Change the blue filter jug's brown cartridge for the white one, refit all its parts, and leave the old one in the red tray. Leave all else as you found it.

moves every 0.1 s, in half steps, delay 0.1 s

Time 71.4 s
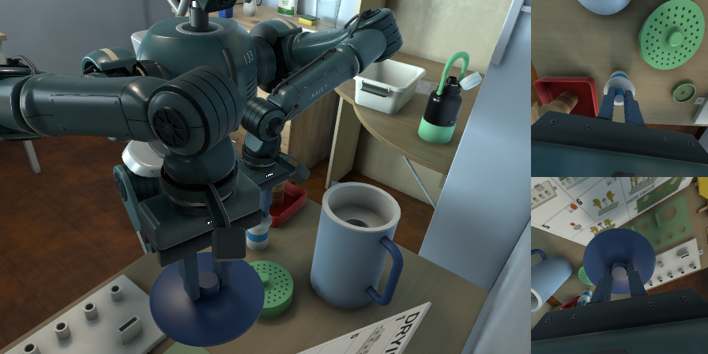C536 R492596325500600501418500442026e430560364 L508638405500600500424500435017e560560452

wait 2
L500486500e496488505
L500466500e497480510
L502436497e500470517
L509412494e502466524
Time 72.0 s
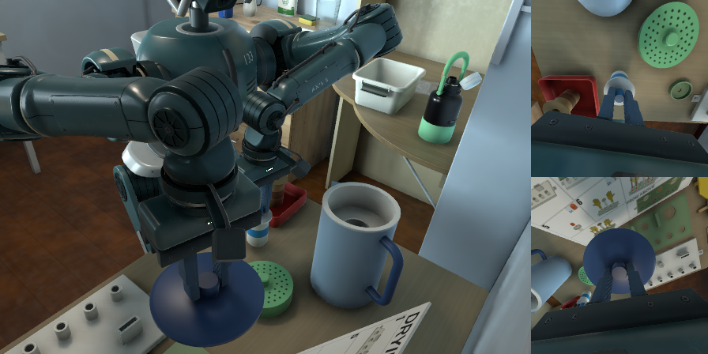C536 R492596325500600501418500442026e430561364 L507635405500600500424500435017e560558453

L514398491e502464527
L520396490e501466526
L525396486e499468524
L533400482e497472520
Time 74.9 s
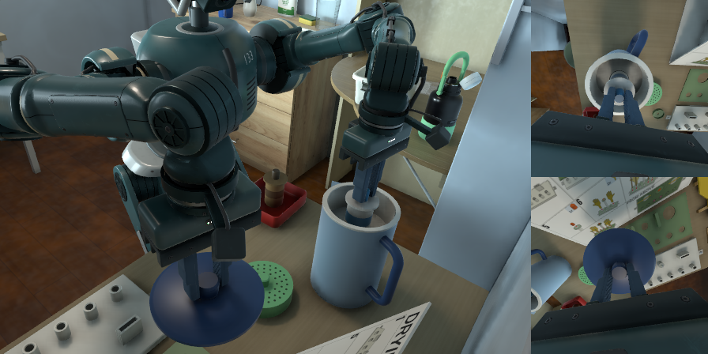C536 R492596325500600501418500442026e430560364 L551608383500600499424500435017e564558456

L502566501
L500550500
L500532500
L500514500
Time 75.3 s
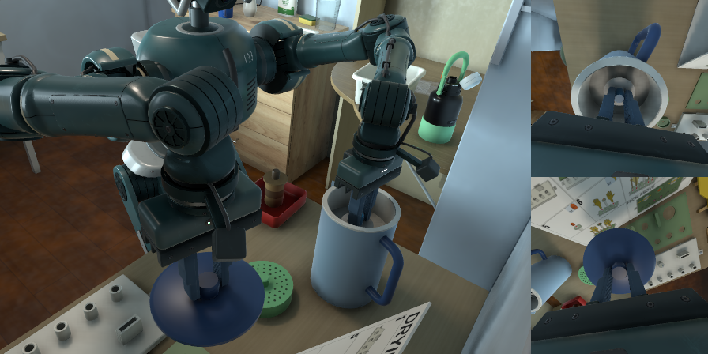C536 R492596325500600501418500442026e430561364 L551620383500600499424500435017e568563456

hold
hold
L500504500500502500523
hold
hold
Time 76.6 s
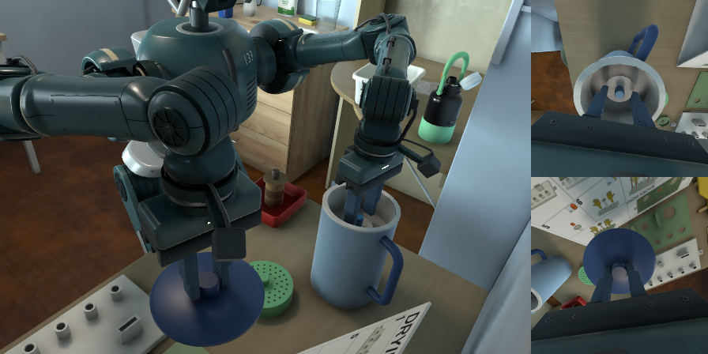C536 R492596325500600501418500442026e430561364 L551616383500600499424499435040e568563456

L458438493e465468486
L425452486e449470474
L400474480e441482466
L390498477e437496460
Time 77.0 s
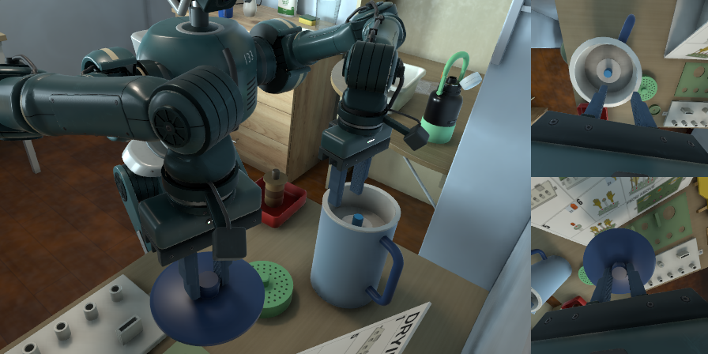C536 R492596325500600500418500442026e430560364 L540605381500600499424499435043e561557454

L394530478e444510458
L403556480e452520461
L422580484e467530468
L441598488e477540470
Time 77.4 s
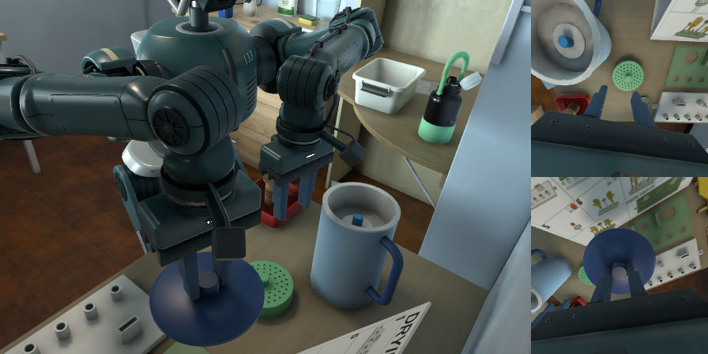C536 R492596325500600500418500442026e430560364 L519612376500600500424500435043e549558446

L463608492e491546476
L476606495
L490582497
L496554499
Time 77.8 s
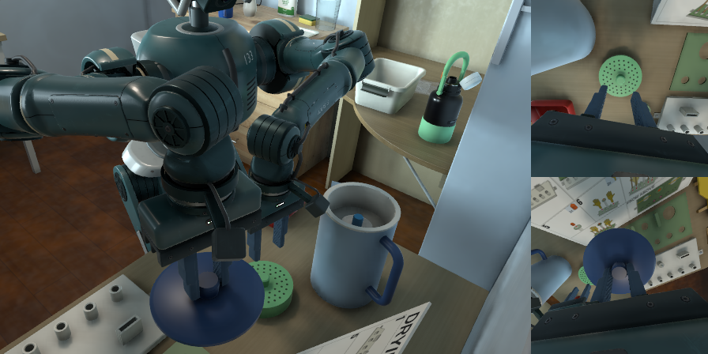C536 R492596325500600501418500442026e430560364 L511633375500600500424500435043e546567441

L500526500
L500510500
hold
hold
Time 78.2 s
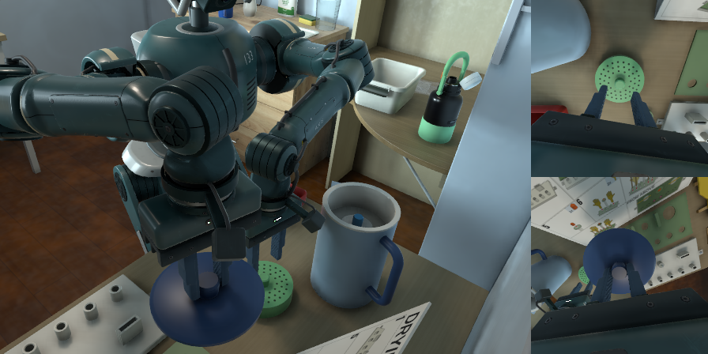C536 R492596325500600501418500442026e430560364 L511639375500600499424499435043e547571440

L500500500
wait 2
L501512498
L500526497
L498540499502500501500
L498546499
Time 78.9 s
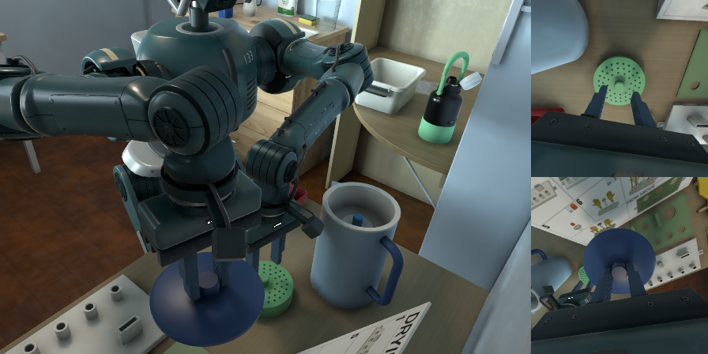C536 R492596325500600501418500442026e430560364 L511642374500600499424499435043e547573439

L501542498e496516495
L501532498
L500516500
hold
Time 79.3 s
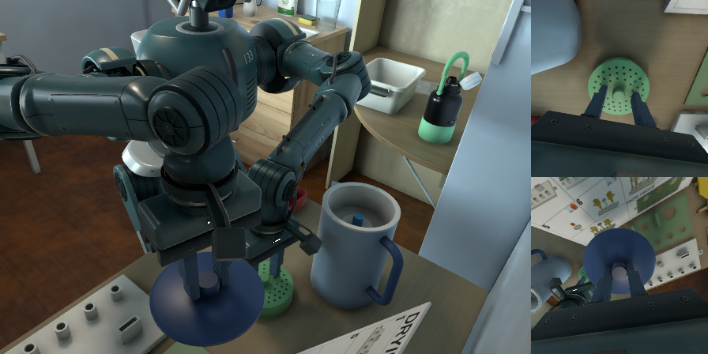C536 R492596325500600500418500442026e430560364 L511650374499600500424499435043e546577438

hold
L500498500500500500460
L500498500500500500460
L500500500500500500460
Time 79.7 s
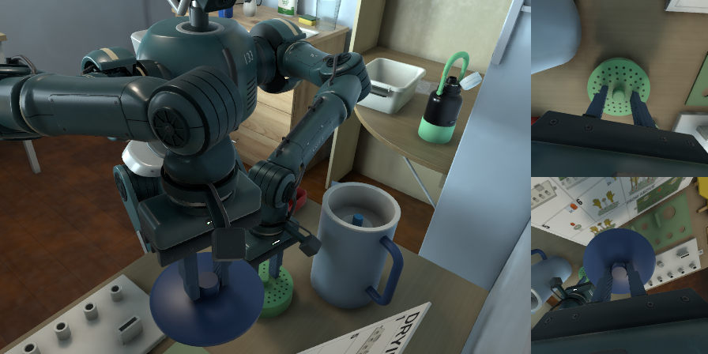C536 R492596325500600501418500442026e430560364 L511650374499600500424499435036e546577438

hold
hold
hold
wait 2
L500484500
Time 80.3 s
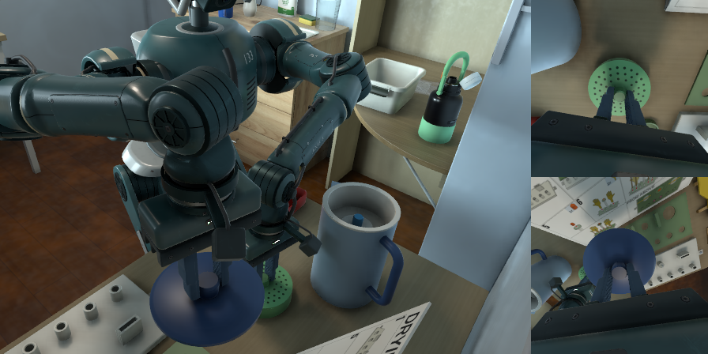C536 R492596325500600501418500442026e430560364 L511650374499600500424499435021e546577438

L500464500
L502434501
L502412501
L502394501e493448512
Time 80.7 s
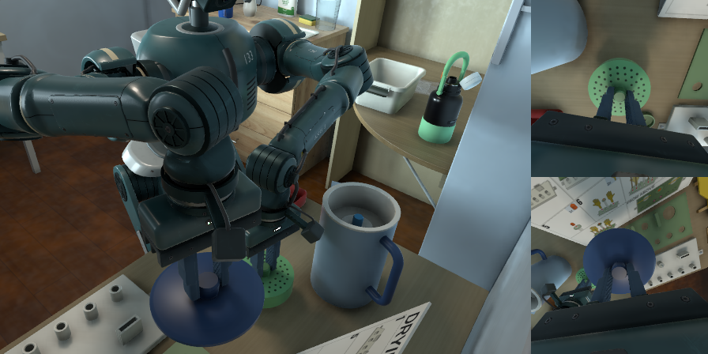C536 R492596325500600501418500442026e430560364 L511641374499600500424499435021e546574439

L502390501e486446512
L504388501e485448514
L509390502
L515390504
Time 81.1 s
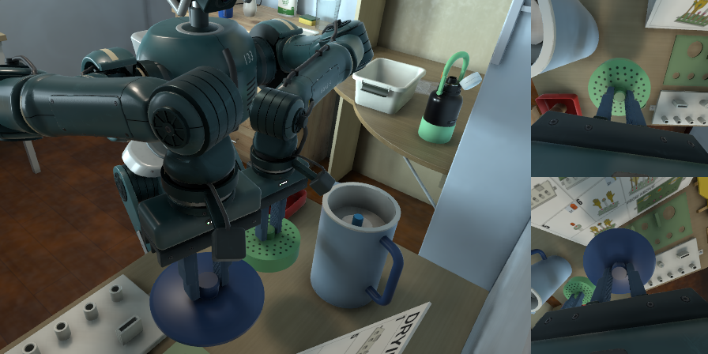C536 R492596325500600501418500442026e430561364 L512618374499600500424499435021e545563442

L528396506
L552412511
L575434516e526472525
L594462521501498498500e544480531
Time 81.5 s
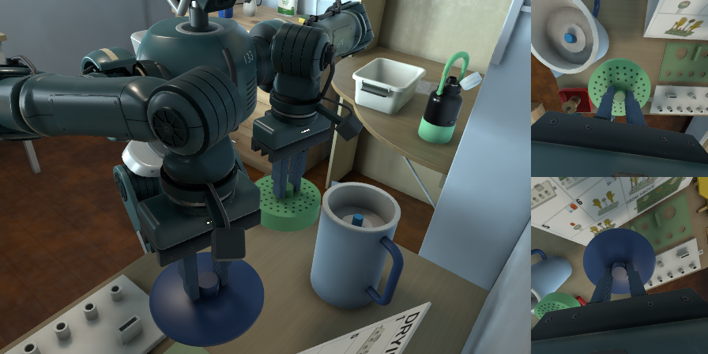C536 R491596325500600501418500442026e430560364 L520598376499600500424499435021e544556445

L605486524e555492534
L606502522e559502534
L599506522
L575504516
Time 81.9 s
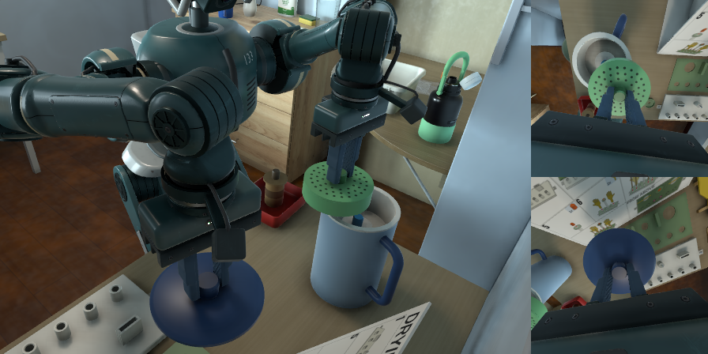C536 R492596325500600501418500442026e430561364 L541595381500600500424500435021e555553452

L549504512
L522502504
L509500502
hold
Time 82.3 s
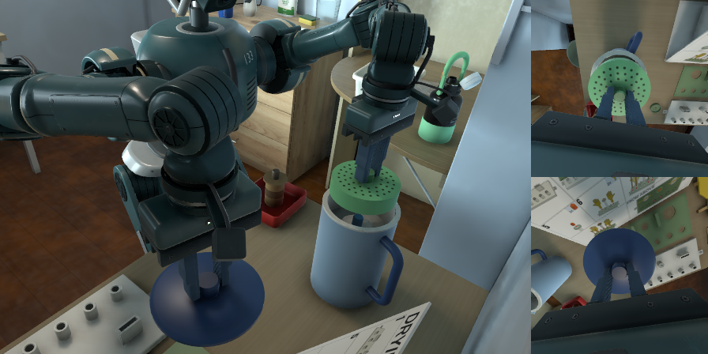C536 R492596325500600501418500442026e430560364 L550596383500600500424500435021e561555456

hold
L500500500
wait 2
L500516500
L500532500
L502542501
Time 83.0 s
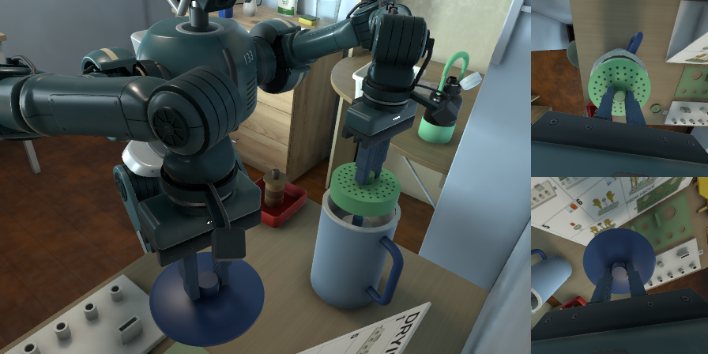C536 R492596325500600501418500442026e430560364 L550597383500600500424500435021e561555456

L502544501
L500556500e514518501
L500564500e514520501
L500554500e513518500
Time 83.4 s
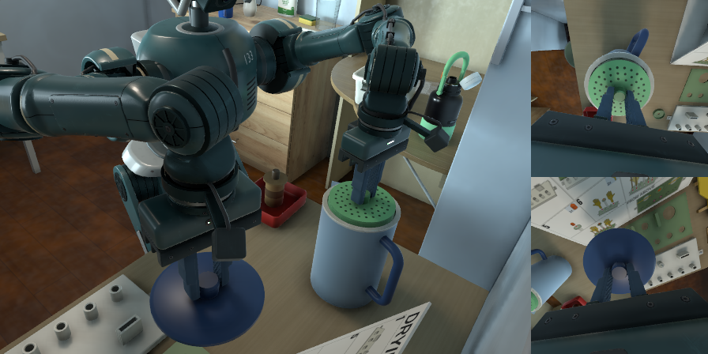C536 R492596325500600501418500442026e430560364 L551608383500600500424500434021e565559456

L502534501e510514500
L500514500e504506501
Le500502500
hold
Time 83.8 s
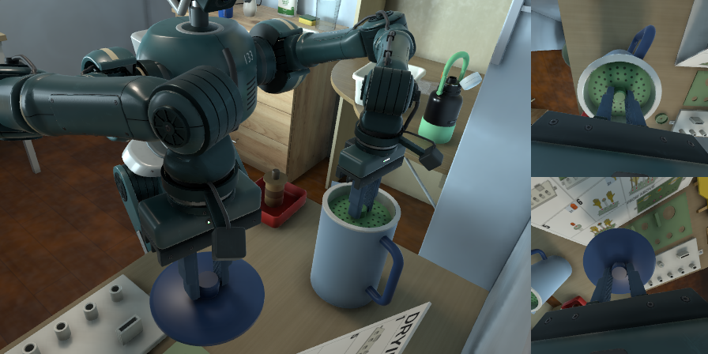C536 R492596326500600500418500442026e430560364 L551614383500600500424500434021e567561456

hold
L500504500502502501522
hold
L500504500500500500500
hold
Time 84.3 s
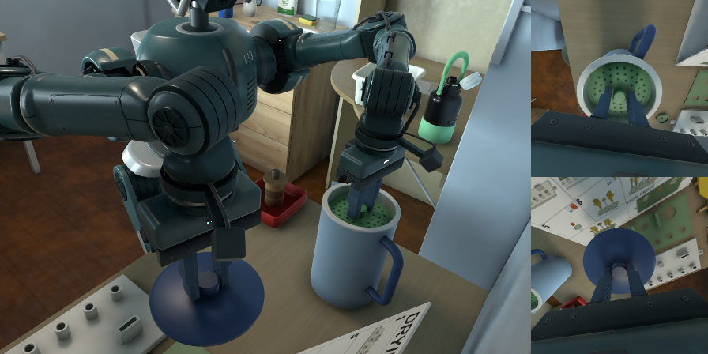C536 R492596325500600501418500442026e430561364 L551615383499600501424500435031e567562456

hold
hold
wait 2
R512500511 L498484499
R525500524e509490504 L499470502500500500540
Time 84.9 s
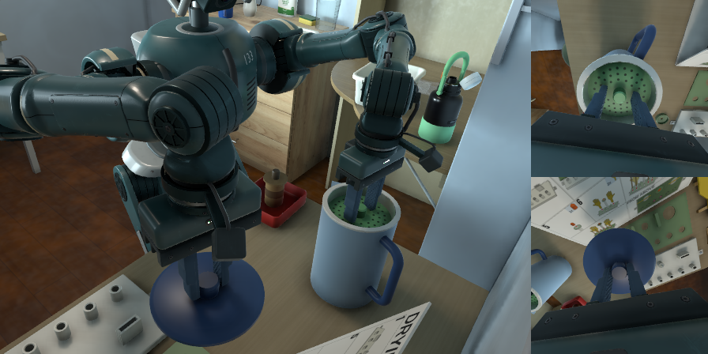C536 R492596325500600501418500442026e430561364 L551615383500600500424500435043e567562456

R547498548e520486507 L505454514500500500540
R564498565500498500500e530486507 L514450531500500500540
R575500576500496500500e541486508 L527456558500500500540
R578500579500496500500 L537468580500500500540
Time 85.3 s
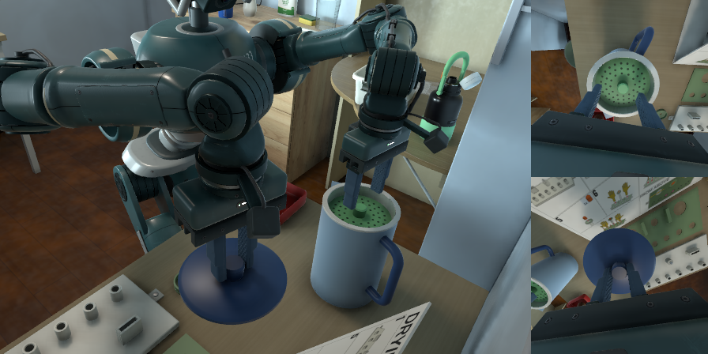C536 R500596334500600500419500442026e434558365 L552607386500600500424500435066e567558459

R579500582500496500500 L544478595502500501535
R579500582 L546482599e552486594
R578502579500496500500 L546490599
R578502579 L546492599
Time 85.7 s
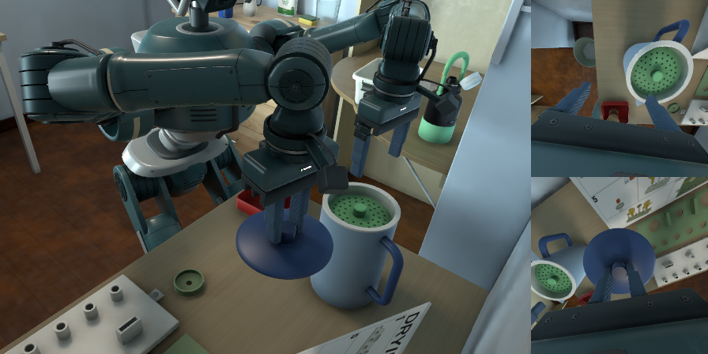C536 R517596350499600500420500440026e445556368 L560601404500600500424500435102e578554476

R578504579501496498500 L545496596
R577506580e569492532 L541496588500500500500
R577508580500498500500e571492538 L531498568
R577510578500498500500e573498540 L521500546
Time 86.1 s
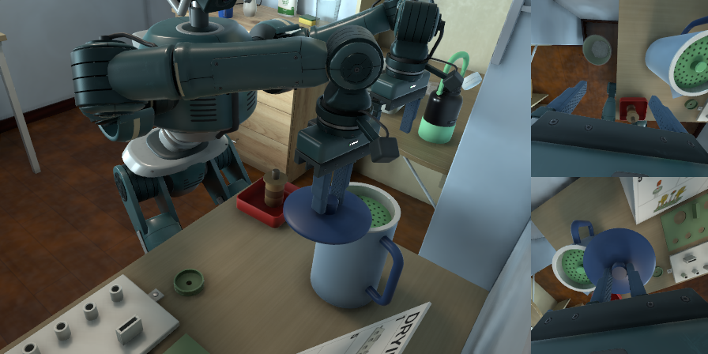C536 R533597367500600500422500438026e459554373 L569600423500600500424499435110e586556496

R568516569500496500500e565506536 L510502520
R556522555e552510531 L504500505
R535530534
R515536514
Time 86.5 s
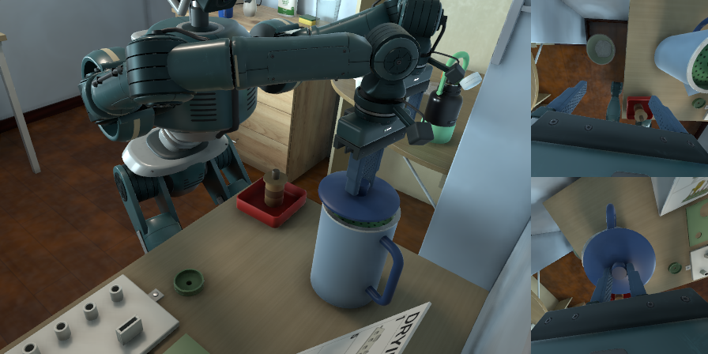C536 R547600381499600500423499437026e473555381 L572600429500600500424500435110e588557502

R502534501
R498524499
hold
R500504500
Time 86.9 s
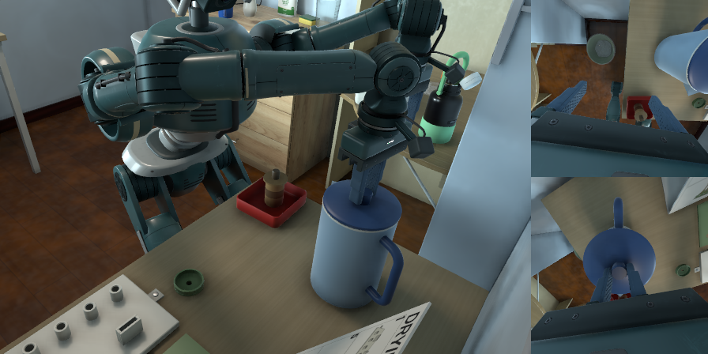C536 R549607383500600500423500437026e474558380 L572600429500600500424500435110e588557501

R500504500 L500502500
hold
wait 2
R500504500500500500522
hold
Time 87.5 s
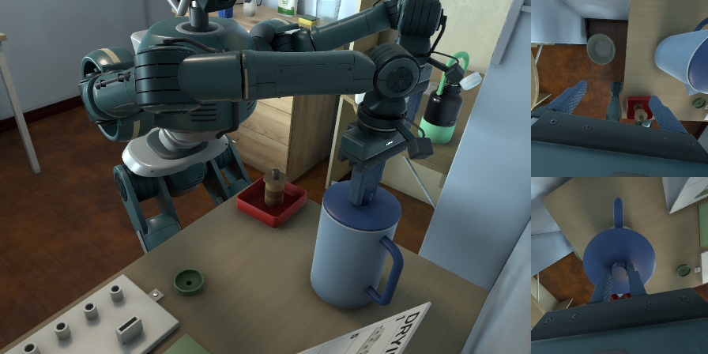C536 R549607383500600500423500437026e474558380 L572600429500600500424500435110e588557501

hold
hold
hold
hold
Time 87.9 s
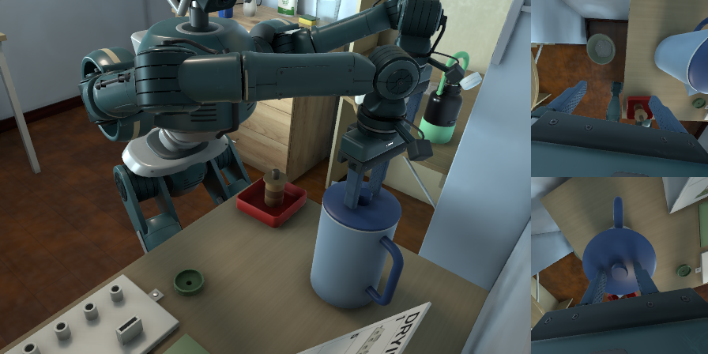C536 R549608383500600500423500437048e474558380 L572600429500600500424500435110e588557502

R500492500500498500540
R500480500500500500540
R494466501500500500540
R485456504500500500540
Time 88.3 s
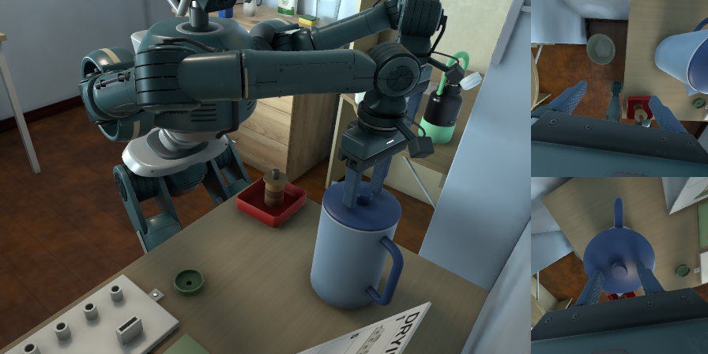C536 R549606383500600500423500436063e474557381 L572600429500600500424500435110e588557502

R462452507500500500539
R434454511
R414460515e419466474
R405466516e411468476
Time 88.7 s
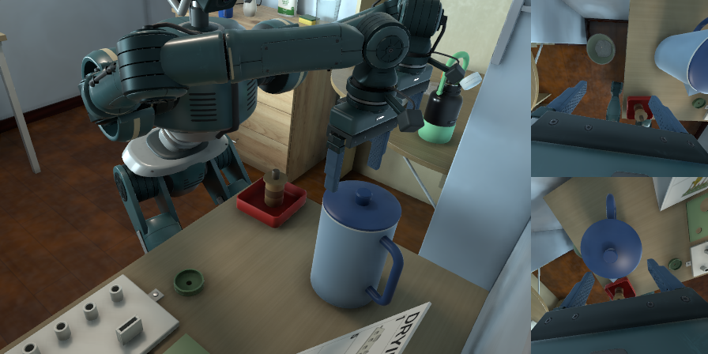C536 R541596384500600500423500436099e467552379 L572600429500600500424500435110e588557502

R404472518
R407476518
R421480516
R442486511
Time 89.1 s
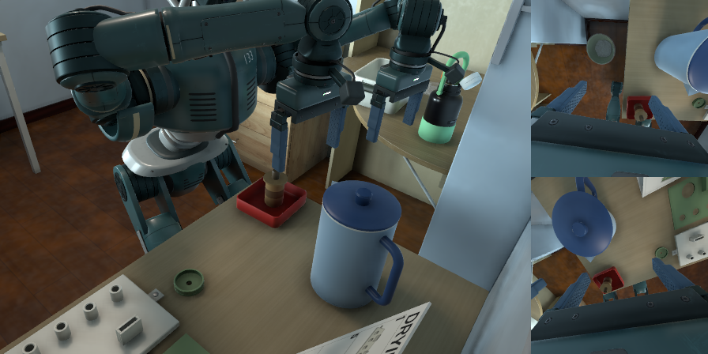C536 R522590388500600500423500436110e449547374 L572600429500600500424500435110e588557502

R468494506
R488498503
R497500500
hold
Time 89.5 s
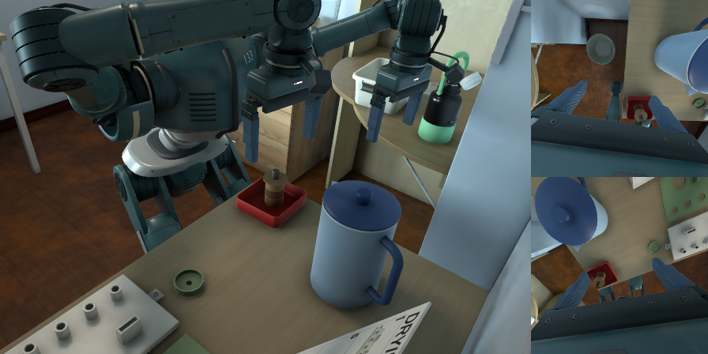C536 R514588390500600500423500436110e442547373 L572600429500600500424500435110e588557502

hold
R500500500
hold
hold
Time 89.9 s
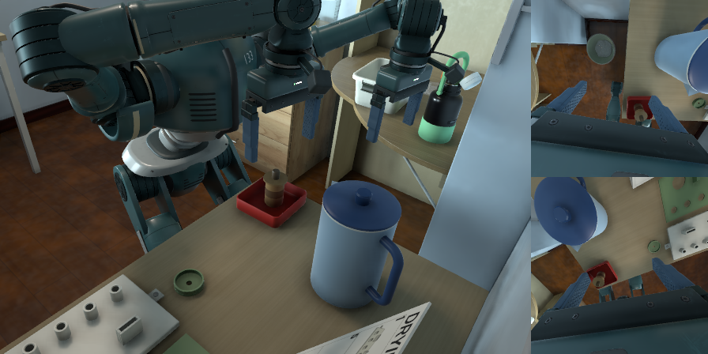C536 R514588389500600500423500436110e442547373 L572600429500600500424500435110e588557502

hold
hold
hold
hold
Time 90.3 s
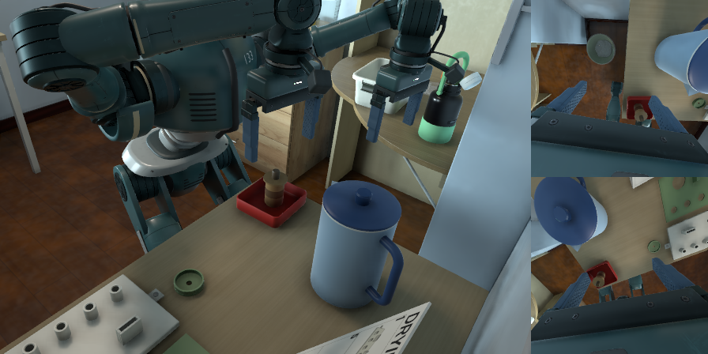C536 R514588390500600500423500436110e442547373 L572600429500600500424500435110e588557502

done
